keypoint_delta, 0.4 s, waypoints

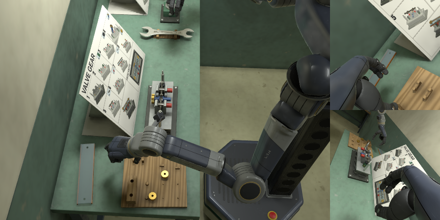R 46 994 1144, -13 96 -26, -41 -29 -86, 32, tips 15 24 124, 24 70 125, 6 70 125, -10 40 66, -21 39 59. L -132 1103 564, 0 100 0, 91 0 -41, 62, tips 15 -8 124, 24 -85 125, 6 -85 125, -10 -40 66, -21 -39 60. Base. Camera 1217, 0 83 56, 100 0 0

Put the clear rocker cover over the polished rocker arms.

R500500500t500500500i500500500m500500500r500500500l500500500 L351557490507500542493499463t500500500i500500500m500500500r500500500l500500500 B500500500
